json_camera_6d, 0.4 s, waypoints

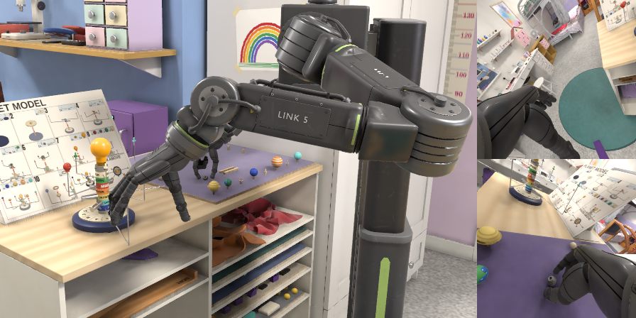R -99 48 1669, 3 100 7, -98 4 -19, 16, tips 12 19 105, 13 59 105, 5 36 62, -9 33 56, -18 33 50. L -129 83 831, -2 96 27, 100 1 4, 81, tips 13 10 103, 18 -89 104, 3 -90 105, -11 -90 102, -24 -88 86. Base. Camera 525, 2 -96 -27
{"right": {"position": [-0.099, 0.048, 1.669], "rotation": [0.195, 0.063, -0.979, -0.980, 0.044, -0.193], "gripper": 0.016, "thumb": [0.012, 0.019, 0.105], "index": [0.013, 0.059, 0.105], "middle": [0.005, 0.036, 0.062], "ring": [-0.009, 0.033, 0.056], "little": [-0.018, 0.033, 0.050]}, "left": {"position": [-0.129, 0.083, 0.831], "rotation": [-0.035, -0.270, 0.962, 0.999, 0.013, 0.040], "gripper": 0.081, "thumb": [0.013, 0.010, 0.103], "index": [0.018, -0.089, 0.104], "middle": [0.003, -0.090, 0.105], "ring": [-0.011, -0.090, 0.102], "little": [-0.024, -0.088, 0.086]}, "base": [0.000, 0.000, 0.000]}

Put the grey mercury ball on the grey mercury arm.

{"right": {"position": [-0.100, 0.047, 1.672], "rotation": [0.147, -0.466, -0.872, -0.982, 0.035, -0.185], "gripper": 0.016, "thumb": [0.013, 0.019, 0.105], "index": [0.012, 0.059, 0.105], "middle": [0.005, 0.036, 0.062], "ring": [-0.009, 0.033, 0.056], "little": [-0.017, 0.033, 0.050]}, "left": {"position": [-0.129, 0.083, 0.831], "rotation": [-0.035, -0.270, 0.962, 0.999, 0.013, 0.040], "gripper": 0.081, "thumb": [0.013, 0.010, 0.103], "index": [0.018, -0.089, 0.104], "middle": [0.003, -0.090, 0.105], "ring": [-0.011, -0.090, 0.102], "little": [-0.024, -0.088, 0.086]}, "base": [0.000, 0.000, 0.000]}
